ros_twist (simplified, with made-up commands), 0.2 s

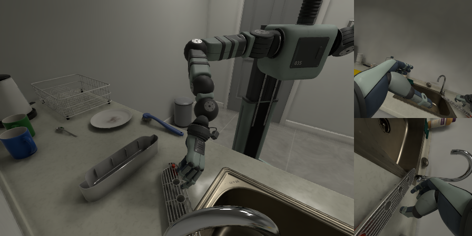R 495 -618 67, 4 -59 -81, 100 5 2, 27, tips 13 12 105, 13 67 105, 5 37 62, -8 34 56. L 458 51 338, 3 -97 -25, -93 6 -35, 81, tips 13 10 103, 18 -89 104, 3 -89 105, -11 -90 102. Camera 807 -674 436, -86 12 -50, 14 99 0

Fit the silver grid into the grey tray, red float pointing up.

right_twist: {linear: {x: 0.001, y: -0.019, z: -0.066}, angular: {x: 0.00, y: 0.00, z: 0.04}}
right_gripper: {position: 0.027}
right_thumb: {thumb_x: 0.000, thumb_y: 0.000, thumb_z: 0.000}
right_index: {index_x: 0.000, index_y: 0.000, index_z: 0.000}
right_middle: {middle_x: 0.000, middle_y: 0.000, middle_z: 0.000}
right_ring: {ring_x: 0.000, ring_y: 0.000, ring_z: 0.000}
left_twist: {linear: {x: 0.000, y: 0.000, z: 0.000}, angular: {x: 0.00, y: 0.00, z: 0.00}}
left_gripper: {position: 0.081}
left_thumb: {thumb_x: 0.000, thumb_y: 0.000, thumb_z: 0.000}
left_index: {index_x: 0.000, index_y: 0.000, index_z: 0.000}
left_middle: {middle_x: 0.000, middle_y: 0.000, middle_z: 0.000}
left_ring: {ring_x: 0.000, ring_y: 0.000, ring_z: 0.000}
